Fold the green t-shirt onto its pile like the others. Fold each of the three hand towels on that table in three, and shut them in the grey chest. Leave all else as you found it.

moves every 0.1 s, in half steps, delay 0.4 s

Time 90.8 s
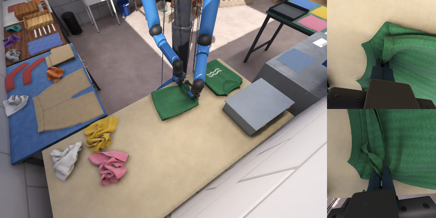C558 R522744459512599501417510446008e476659523 L544743428495596527415510449007e561657484

hold
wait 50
R500490500500500502500 L500488500498498502500
R500476500 L500476500498498504500
R500464500498500502500 L500464500496498506500
R500456500498500502500 L498456500495498508500
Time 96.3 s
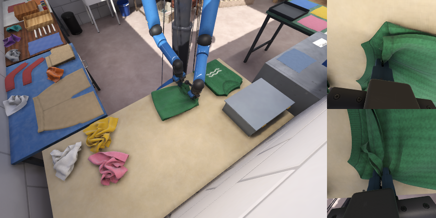C558 R522744459512599501417510446008e476659523 L544743427495596527415510449003e561657484

R502452500498500502500 L498452498495498508500
R502454500498500504500 L500454498495496510500
R508456503498500504500 L504456500491494517500
R519458507498500504500 L510460503488494521500
R525472512498500504500 L515472507484492523500
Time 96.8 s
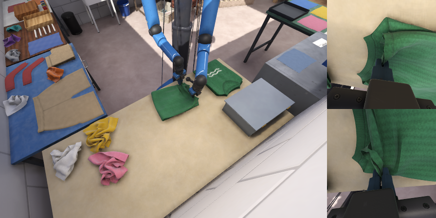C558 R522734459510600499416508446008e475659526 L543733427488597523415502447003e563659491

R525492512 L517492509484492525500
R523518512500500498500 L517518511484492525500
R521538510502500496500 L517538509486492523500
R515546507 L513546507485492519500
R510544503502500498500 L508546503487494517500
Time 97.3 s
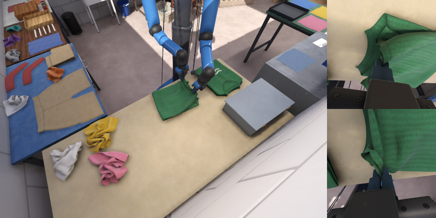C558 R527726461506600498416504446008e476659527 L546725428468594510421479442003e566661502

R506542504 L506546504489496517500
R504540504 L504542504491496515500
R504534504 L502534502493496511500
R502524502 L500526500494496506500
R500512500 L500514500
